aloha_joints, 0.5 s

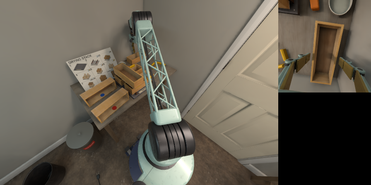R joints 34 65 44 -9 66 60, 914 -656 89, 0 -17 -98, 100 -1 0, 129. Torso joints 64. Base. Camera 36 157 690, 47 -45 -76, -69 -72 0
[0.594, 1.132, 0.761, -0.159, 1.158, 1.043, 0.73, 0.064, 0.000, 0.000, 0.000]

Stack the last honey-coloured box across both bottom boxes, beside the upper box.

[0.593, 1.144, 0.783, -0.162, 1.122, 1.049, 0.73, 0.064, 0.000, 0.000, 0.000]
